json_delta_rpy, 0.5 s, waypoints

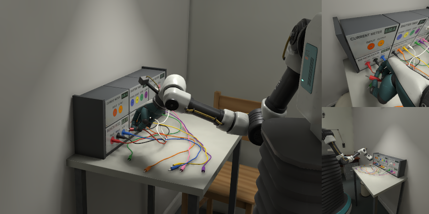R 523 -371 106, 43 31 -85, 38 -91 -14, 1, tips 18 35 106, 19 56 108, 7 45 63, -10 43 56, -22 42 51. Base. Camera 393 963 621, 3 -95 -30, -100 -4 2

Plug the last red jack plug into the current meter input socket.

{"arm": {"position": {"x": 10.9, "y": -24.6, "z": 30.0}, "rotation": {"roll": 3.3, "pitch": 3.2, "yaw": -21.4}, "grip": 0.00, "thumb": {"thumb_x": 0.7, "thumb_y": 5.8, "thumb_z": -3.0}, "index": {"index_x": 1.0, "index_y": -6.3, "index_z": -3.7}, "middle": {"middle_x": 0.0, "middle_y": 0.0, "middle_z": 0.2}, "ring": {"ring_x": -0.3, "ring_y": -0.4, "ring_z": 0.0}, "little": {"little_x": 0.4, "little_y": -0.2, "little_z": 0.6}}, "base": {"forward": -0.1, "left": -0.3, "turn_left": 0.0}}
